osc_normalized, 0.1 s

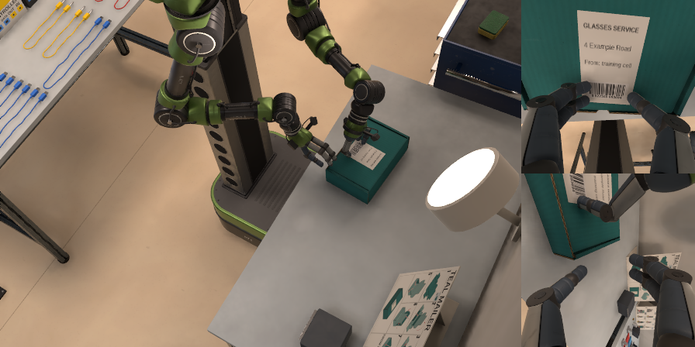R 375 -140 148, 81 -6 -58, 58 -4 81, 59, tips 0 -39 146, 12 37 147, -12 38 146. L 418 -15 93, 1 1 -100, -13 -99 -1, 52, tips 0 36 144, 12 -32 145, -12 -34 145. Base. Camera 898 -977 1832, -35 36 -86, 84 53 -12

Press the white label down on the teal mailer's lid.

[0.000, 0.000, 0.000, 0.000, 0.000, 0.000, 0.05, 0.000, 0.000, 0.000, 0.000, 0.000, 0.000, 0.000, 0.000, 0.000, 0.001, -0.001, -0.002, 0.000, 0.000, 0.000, 0.98, 0.000, -0.062, -0.028, 0.000, 0.047, -0.017, 0.000, 0.044, -0.017, 0.000, 0.000, 0.000]
